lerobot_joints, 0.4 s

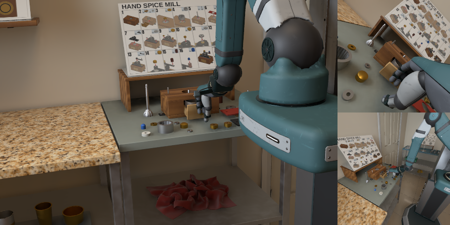R joints 90 40 132 -46 0, 77 -502 879, 0 -29 -96, 0 -96 29, 34, tips 15 23 124, 21 71 125, 4 72 125. Torso joints 672. Base. Camera 507 747 1273, -23 -93 -28, -97 25 -5
{"j1.pos": 89.8, "j2.pos": 40.0, "j3.pos": 132.1, "j4.pos": -46.2, "j5.pos": 0.2, "grip.pos": 35, "thumb_x.pos": 14.7, "thumb_y.pos": 22.6, "thumb_z.pos": 124.4, "index_x.pos": 20.6, "index_y.pos": 71.3, "index_z.pos": 125.3, "middle_x.pos": 4.3, "middle_y.pos": 71.7, "middle_z.pos": 125.2, "t1.pos": 671.7, "forward.pos": 0.0, "left.pos": 0.0, "turn_left.pos": 0.0}

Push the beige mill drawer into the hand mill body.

{"j1.pos": 89.8, "j2.pos": 42.5, "j3.pos": 123.6, "j4.pos": -40.4, "j5.pos": 0.2, "grip.pos": 35, "thumb_x.pos": 14.9, "thumb_y.pos": 23.1, "thumb_z.pos": 124.5, "index_x.pos": 20.6, "index_y.pos": 71.4, "index_z.pos": 125.3, "middle_x.pos": 4.3, "middle_y.pos": 71.6, "middle_z.pos": 125.2, "t1.pos": 671.7, "forward.pos": 0.0, "left.pos": 0.0, "turn_left.pos": 0.0}
